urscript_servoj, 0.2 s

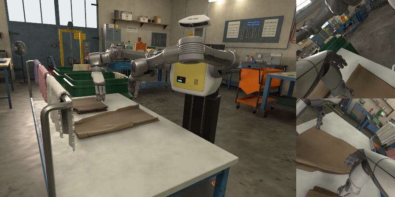R joints 38 92 -38 124 104 -59 -24, 507 -384 923, -5 -14 -99, 44 89 -14, 74, tips 11 6 134, 25 96 136, 7 96 135, -11 97 131. L joints 100 19 -85 114 107 -30 -20, 346 -248 939, -6 -14 -99, 57 81 -15, 74, tips 11 -6 134, 25 -96 136, 7 -97 136, -11 -97 131. Torso joints 650. Base. Camera 1208 585 1236, -74 -62 -26, -65 76 4
servoj([0.6605, 1.6110, -0.6559, 2.1628, 1.8132, -1.0276, -0.4253]) # right
rq_move(72) # right
set_thumb([0.011, 0.006, 0.134]) # right
set_index([0.025, 0.096, 0.136]) # right
set_middle([0.007, 0.096, 0.135]) # right
set_ring([-0.011, 0.097, 0.131]) # right
servoj([1.7461, 0.3241, -1.4797, 1.9836, 1.8715, -0.5314, -0.3568]) # left
rq_move(73) # left
set_thumb([0.011, -0.006, 0.134]) # left
set_index([0.025, -0.096, 0.136]) # left
set_middle([0.007, -0.097, 0.136]) # left
set_ring([-0.011, -0.097, 0.131]) # left
set_torso([0.650])
set_base([0.000, 0.000, 0.0000])

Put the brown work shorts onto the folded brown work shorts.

servoj([0.6119, 1.6602, -0.6478, 2.2099, 1.7869, -0.9243, -0.3355]) # right
servoj([1.6610, 0.3589, -1.3764, 1.9073, 2.0253, -0.7581, -0.6170]) # left
rq_move(72) # left
set_thumb([0.011, -0.006, 0.135]) # left
